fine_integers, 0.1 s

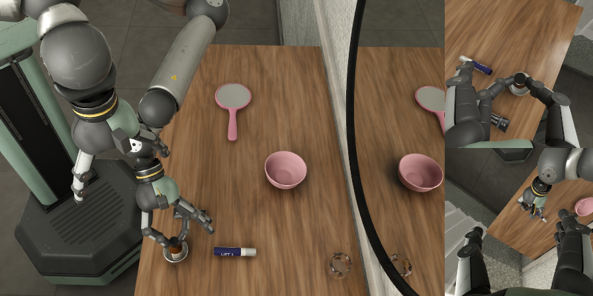R 559 25 1112, 0 0 -100, 0 100 0, 126, tips 0 -75 145, 23 74 147, 0 74 147, -23 74 147. L 605 65 836, 63 -20 -75, -37 -93 -6, 14, tips 0 19 144, 23 -81 144, 0 -13 146, -23 -88 141. Camera 925 -91 1639, -43 41 -81, 69 73 0
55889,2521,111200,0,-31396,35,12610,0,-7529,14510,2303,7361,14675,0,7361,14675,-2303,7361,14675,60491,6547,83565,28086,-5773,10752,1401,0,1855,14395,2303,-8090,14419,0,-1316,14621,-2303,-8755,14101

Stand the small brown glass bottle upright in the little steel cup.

55926,2532,111202,6,-31400,26,12610,0,-7528,14510,2303,7361,14675,0,7361,14675,-2303,7361,14675,60439,6553,83514,28143,-5804,10668,9,0,1806,14396,2303,-8064,14433,0,-1169,14573,-2303,-8916,14026
